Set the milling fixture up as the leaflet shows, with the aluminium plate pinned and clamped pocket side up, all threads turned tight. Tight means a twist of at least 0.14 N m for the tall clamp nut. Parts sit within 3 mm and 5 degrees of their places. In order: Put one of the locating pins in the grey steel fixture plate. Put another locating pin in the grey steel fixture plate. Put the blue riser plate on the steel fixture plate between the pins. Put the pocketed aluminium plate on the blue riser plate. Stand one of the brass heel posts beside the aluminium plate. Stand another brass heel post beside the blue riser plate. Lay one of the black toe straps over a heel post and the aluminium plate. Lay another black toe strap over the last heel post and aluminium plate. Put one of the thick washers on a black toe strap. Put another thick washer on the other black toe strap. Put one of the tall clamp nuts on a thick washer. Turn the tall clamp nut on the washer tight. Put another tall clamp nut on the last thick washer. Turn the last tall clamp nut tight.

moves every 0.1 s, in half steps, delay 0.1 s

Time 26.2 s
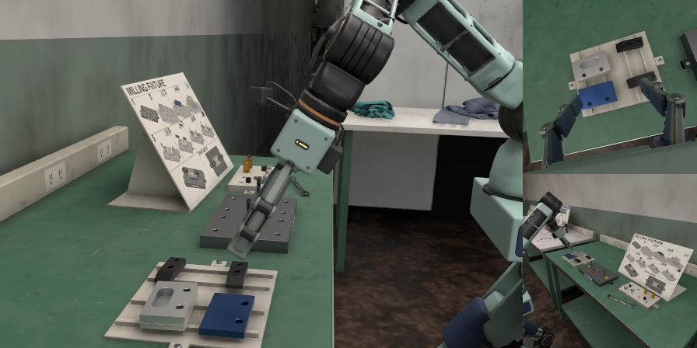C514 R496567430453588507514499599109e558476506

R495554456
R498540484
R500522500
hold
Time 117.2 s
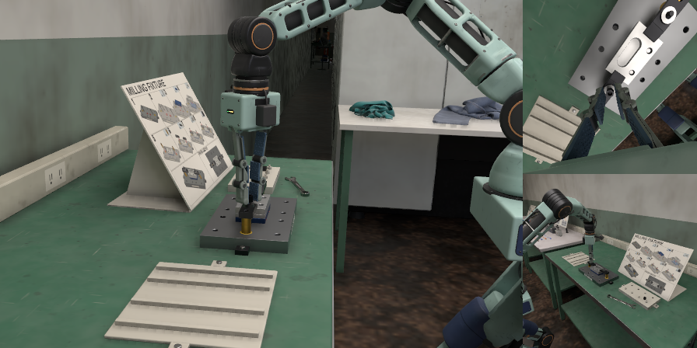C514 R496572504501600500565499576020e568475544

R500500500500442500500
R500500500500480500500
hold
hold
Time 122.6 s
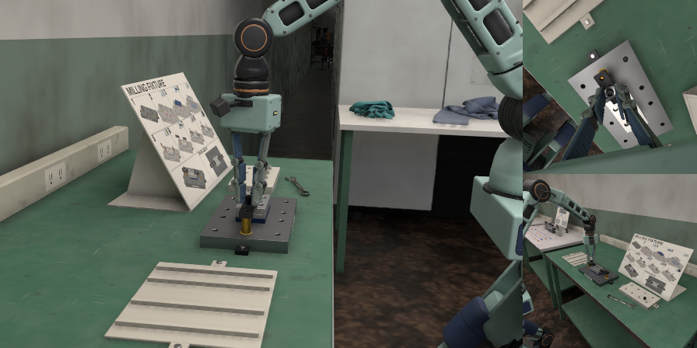C514 R496573504501600501405500533020e573461510

R500500500500396500500e498504531
R500500500500398500500
R501500501500398500500
R501500499499398499500
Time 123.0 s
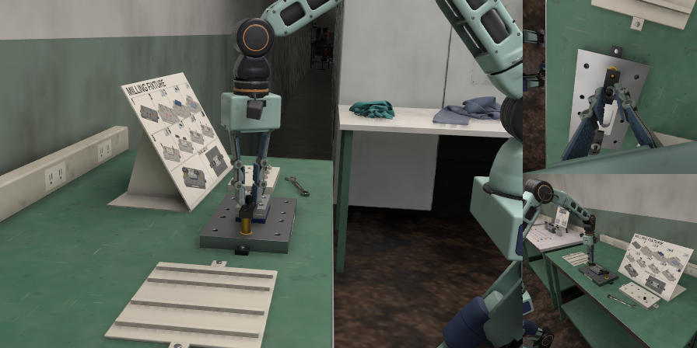C514 R496573504500600501410501456020e573462516

R500500500499396499500
R499500501500398500500
R500500500500400500500
R501500499500398500500e495510531
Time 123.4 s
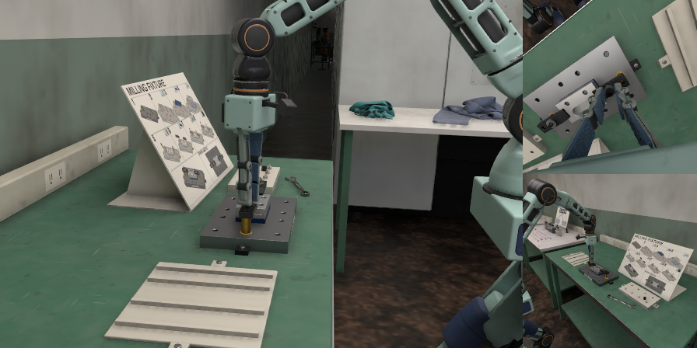C514 R496573504501600501468501405020e572463521

R500500500500398500500
R501500501500398500500
R500500500500398500500
R500500500500398500500
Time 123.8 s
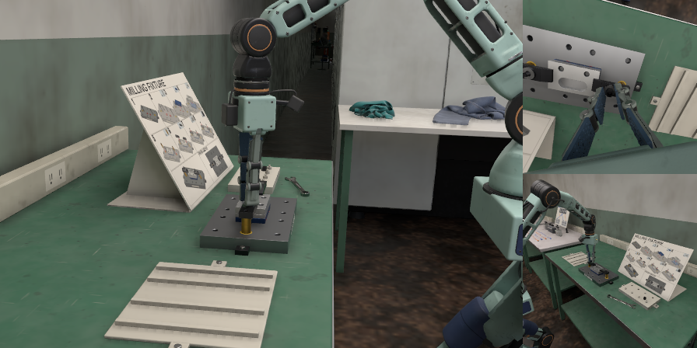C514 R496573504501600501535501406020e572465528

R499500501499398499500
R500500500499396499500e491518536
R500500500500398500500
R500502500500400500500
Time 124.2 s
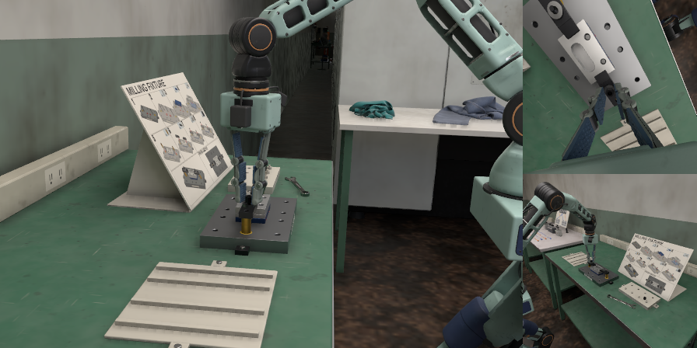C514 R496573504501600500591499458020e570468534

R500502500500396500500
R499500501500396500500e494524533
R500500500500398500500
R500500500500404500500
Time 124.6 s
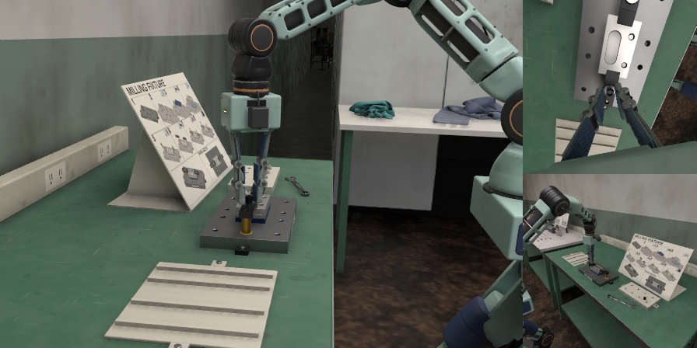C514 R496573504501600501590499543020e569472541

R500500500500440500500
hold
R500500500500498500500
hold
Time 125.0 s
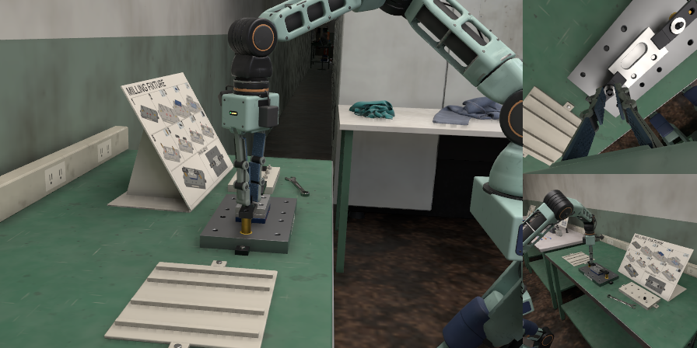C514 R496573504501600501562499579020e568475544

R500500500500500500480
hold
R500500500500504500500
R500500500500518500500
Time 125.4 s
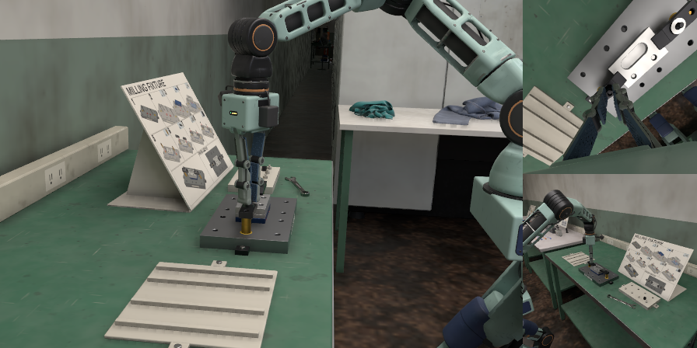C514 R496573504501600501562499579013e568475544

R500500500500534500500
R500500500500564500500
R501500499500590500500e505484480
R501500499500602500500
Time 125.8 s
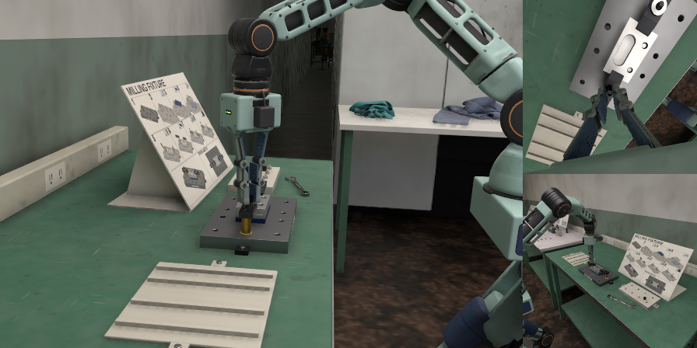C514 R496573504501600501586499551012e569473542

R500500500500604500500
R500500500500602500500
R499500499500602500500
R499500499500604500500
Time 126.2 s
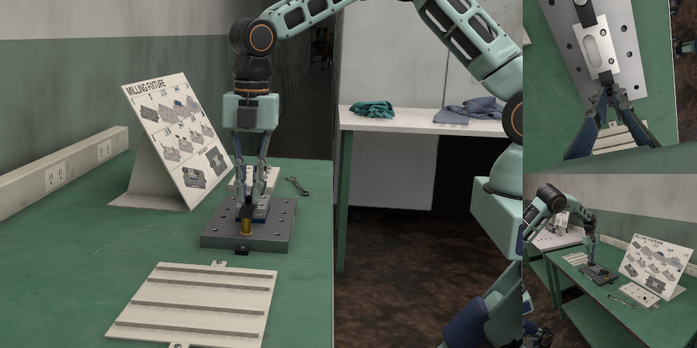C514 R496573504501600500597499476012e570469536

R499500499500604500500e503486473
R499500499500602500500
R499500499500600500500
R499500499501602499500
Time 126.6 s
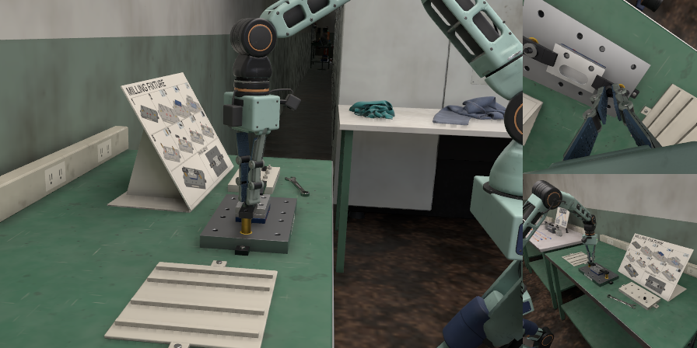C514 R496573504501600500552500415012e571466530

R499500499501604499500
R499500499500602500500
R499500499501604501500e504494479
R499502499501602501500
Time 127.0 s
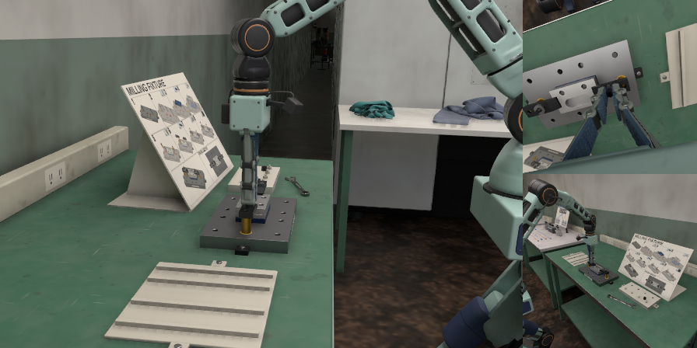C514 R496573504501600500476501403012e572463523

R499502499500604500500
R499502499500602500500
R499502499501602501500
R499502499501602501500
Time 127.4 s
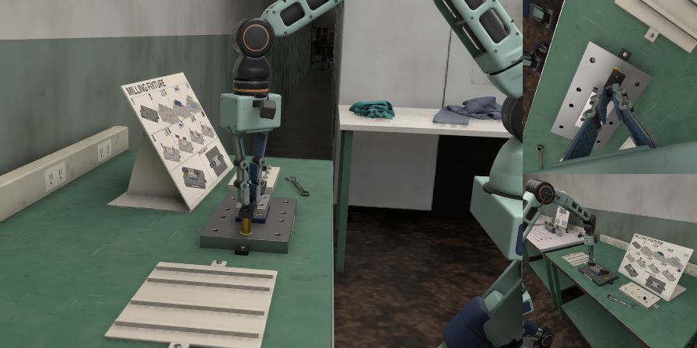C514 R496573504501600500414501448012e573462517

R500502500500602500500
R500502500500602500500
R500502500500602500500
R500502500500602500500
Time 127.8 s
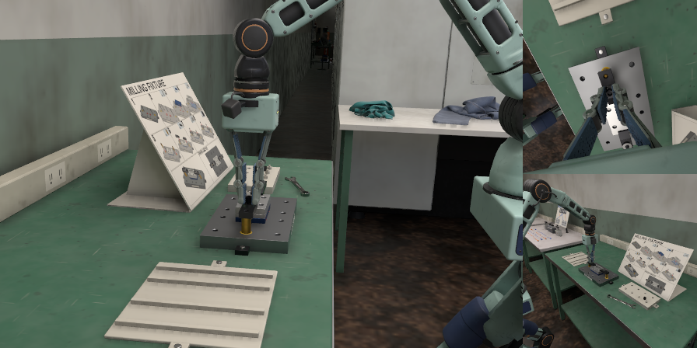C514 R496573504501600500401501514012e573461511

R500502500501604499500e499500480
R500502500501604499500
R500502500500596500500
R500502500500560500500
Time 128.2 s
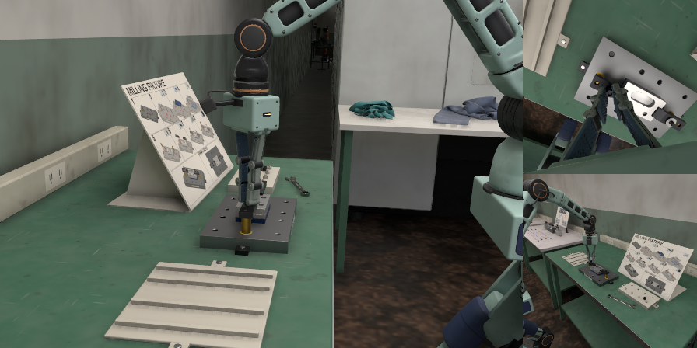C514 R496573504501600500448500585012e573461507

hold
hold
hold
R500502500500498500510
R500502500501496499508
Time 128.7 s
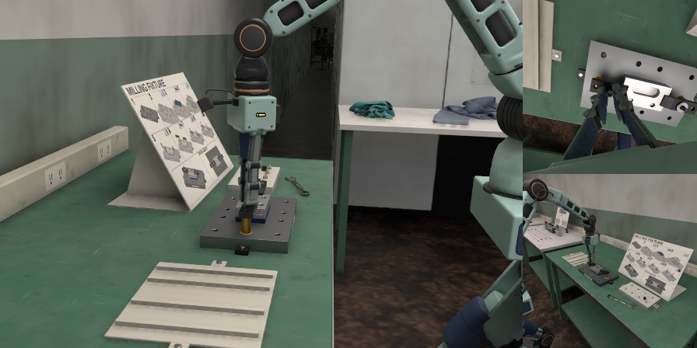C514 R496573504501600500463500593012e574461505

R500502500500484500500
R499500499500466500500
R500500500500436500500
R500500500500410500500
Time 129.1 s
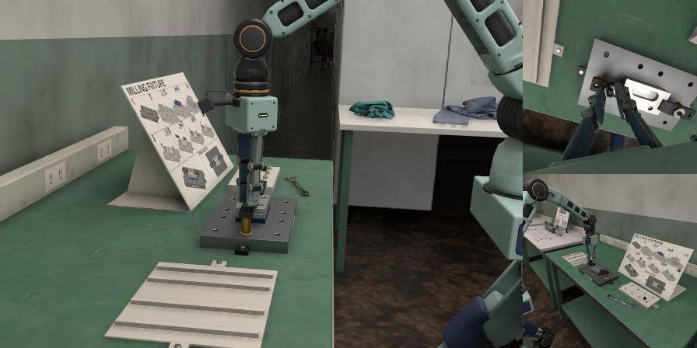C514 R496573504501600500451500587020e573461505

R500500500500398500500
R500500500500400500500e499502530
R500500500500398500500
R500500503500398500500
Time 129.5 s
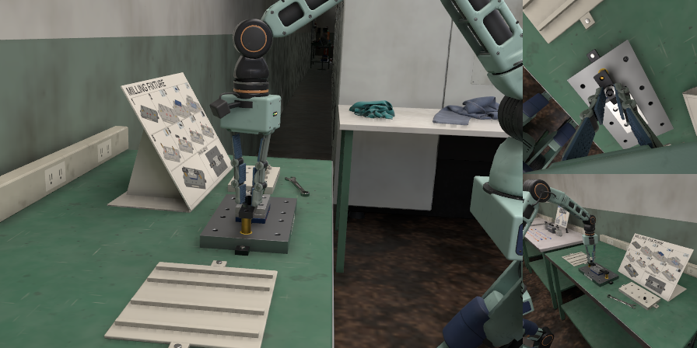C514 R496573504501600501405500532020e573461510

R500500500499400499500
R500500500499398499500
R500500500500398500500
R500500500500396500500
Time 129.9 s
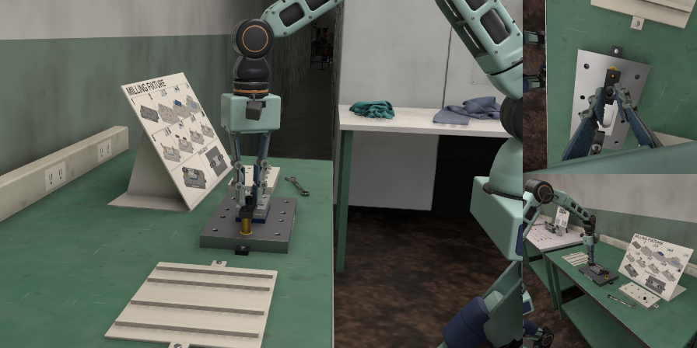C514 R496573504501600501410501457020e573462516

R500500500499398499500e497506533
R500500500499398499500
R500500500500400500500
R500500500500398500500
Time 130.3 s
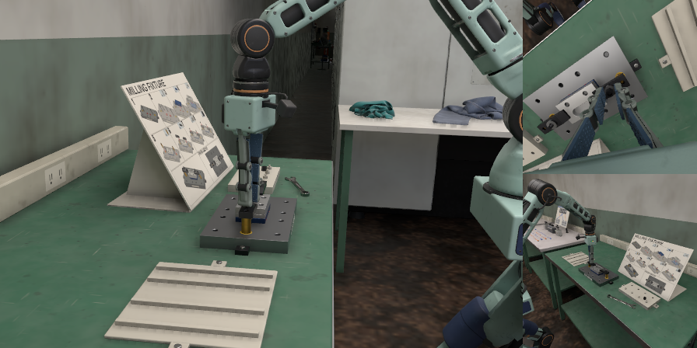C514 R496573504501600501458501409020e572463522

R500500500500396500500
R500500500499396499500
R500500500499398499500e495514534
R499500501500400500500
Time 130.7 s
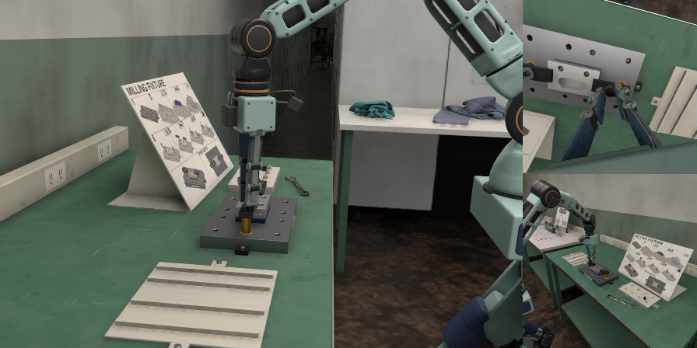C514 R496573504501600501544500410020e571465527

R501500501500398500500
R501500499500396500500
R500500500500398500500e494520536
R500500500500398500500
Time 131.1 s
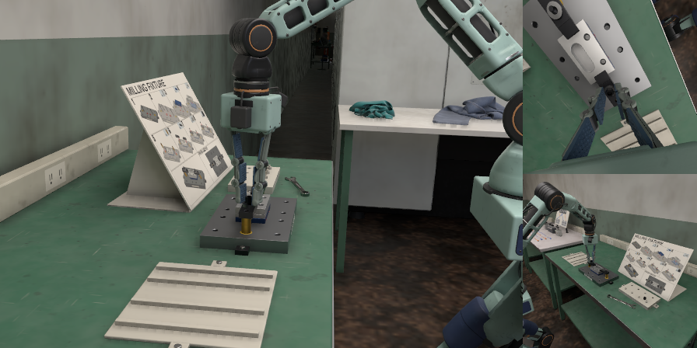C514 R496573504501600501595500467020e570468534

R500500500499398499500
R500500500499396499500
R499502501500398500500
R500502500500406500500
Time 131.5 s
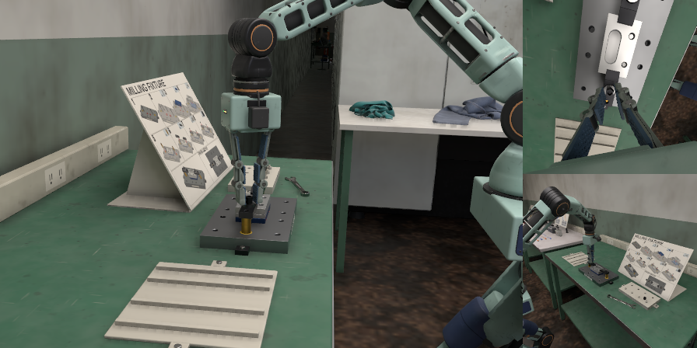C514 R496573504501600501590499544020e569473541

R501500499500444500500
R500500500500480500500
hold
R500500500
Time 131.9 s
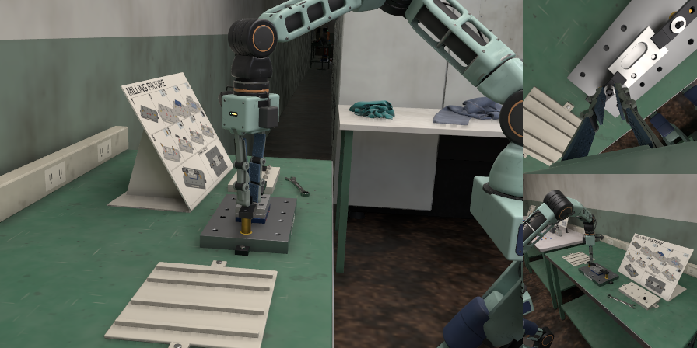C514 R496573504501600501561499579020e568475544

R500500500500502500480
hold
R500500500500504500500
R500500500500516500500
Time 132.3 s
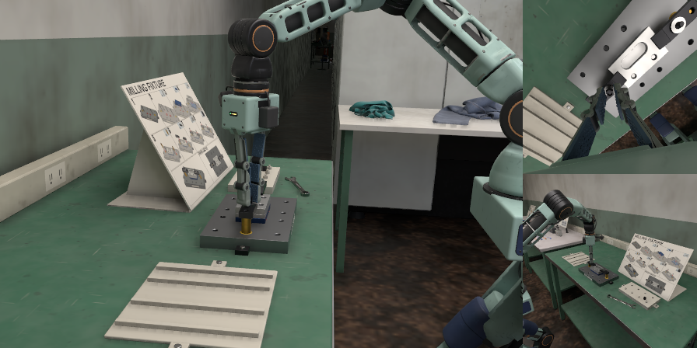C514 R496573504501600501562499579018e568475544

R500500500500534500500
R500500500500564500500e504488487
R500500500500590500500
R500500500500602500500
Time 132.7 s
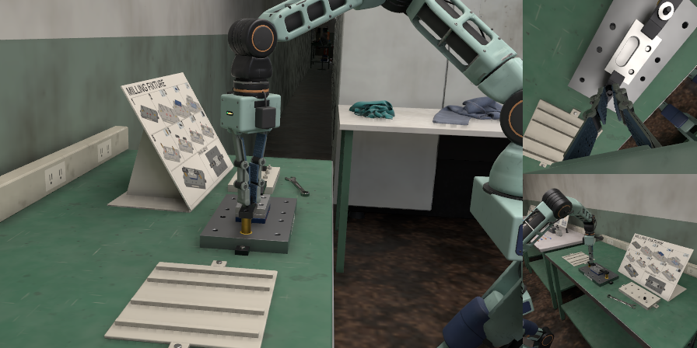C514 R496573504501600501581499559012e569474542

R500500500500602500500
R500500500500600500500
R500500500501602501500e505484472
R500500500503602500500
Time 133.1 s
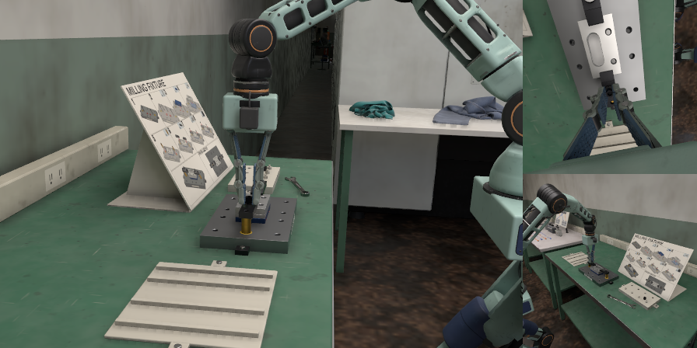C514 R496573504501600500599499485012e570469536

R500500500500602500500
R499500499500604500500
R499500499500604500500
R499500499500602500500
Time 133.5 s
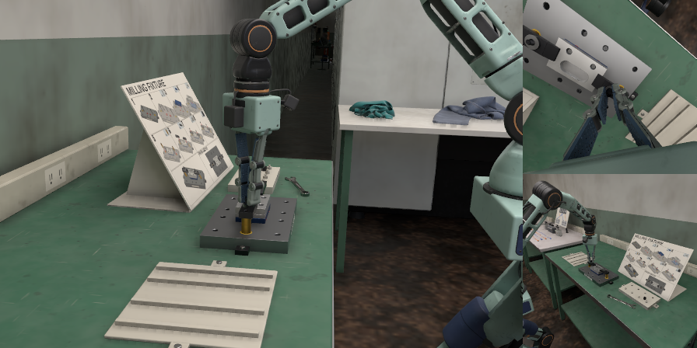C514 R496573504501600500559500419012e571466529

R499500499500602500500e502492474
R499500499501604499500
R499502499501604499500
R499502499500604500500
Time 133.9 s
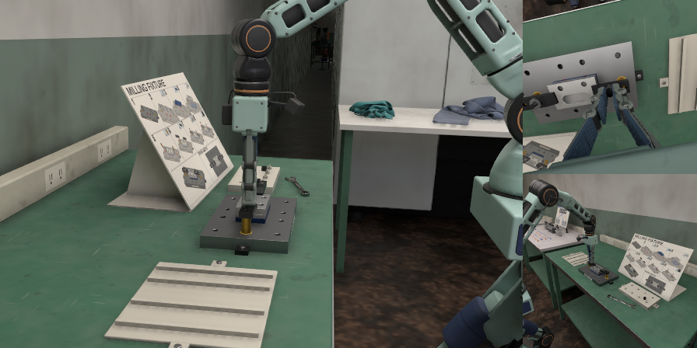C514 R496573504501600500485501401012e572464523

R500502500501602501500
R499502499501602501500e504494479
R499502499500602500500
R499502499500604500500
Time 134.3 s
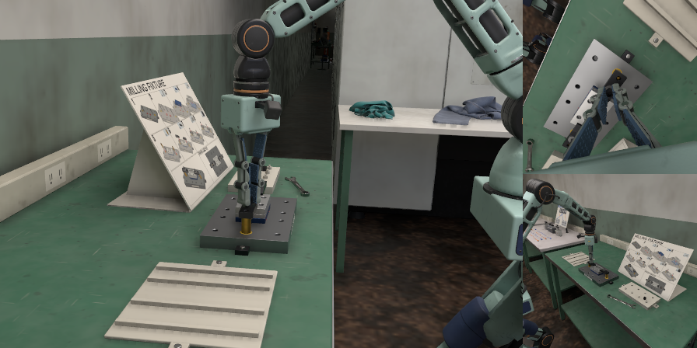C514 R496573504501600501420501440012e572462517

R499502499500602500500
R499502499500604500500
R499502499501604499500
R499502499501602499500
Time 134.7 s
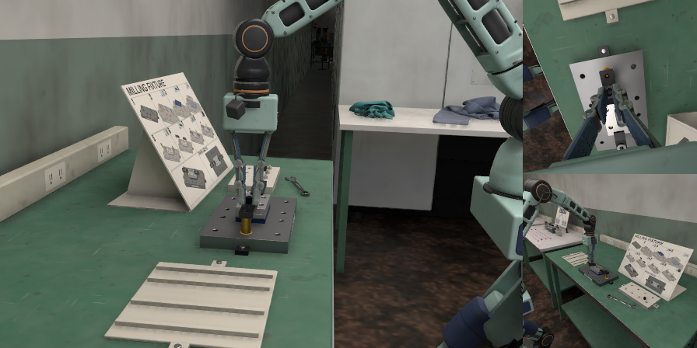C514 R496573504501600500401501515012e573461512

R499502499501602501500
R499502499501602501500
R499502499500596500500e500500483
R499502499500558500500
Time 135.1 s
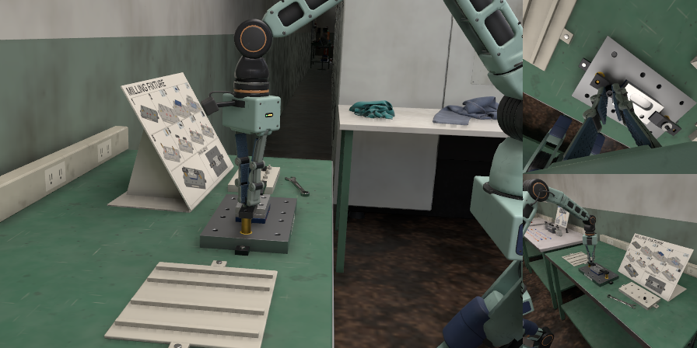C514 R496573504501600500433500574012e573461506

R499502499500522500500
hold
hold
R499502499500498500510
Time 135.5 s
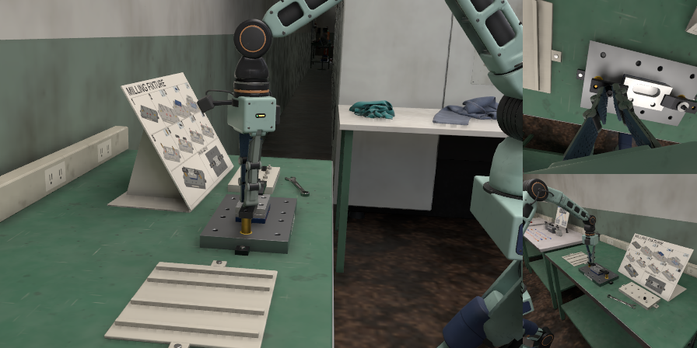C514 R496573504501600500464500593012e573461505

R499502499500494500508
R499502499500482500500
R501502501500464500500
R501502501500436500500
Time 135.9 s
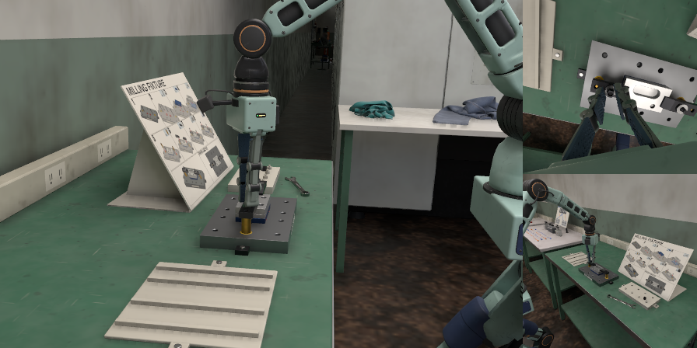C514 R496573504501600500459500591020e573461505

R500502500500410500500
R500502500500396500500
R500502500500398500500
R500502500500396500500
